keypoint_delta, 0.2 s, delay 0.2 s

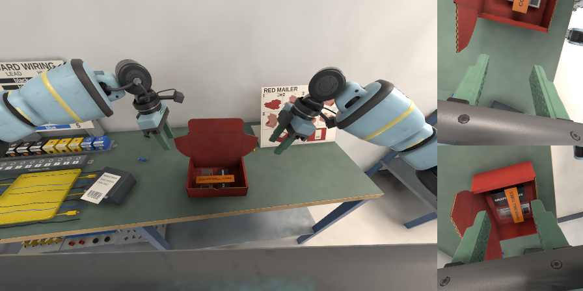R 185 349 354, -33 94 -2, 2 -1 -100, 48. L -167 348 372, 17 98 -2, 2 -2 -100, 47. Base. Head -1 45. Camera 588, 0 71 71, 100 0 0

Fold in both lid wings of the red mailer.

R458506579498500501498500501 L515507561501500501501500501 B500500500 E499500
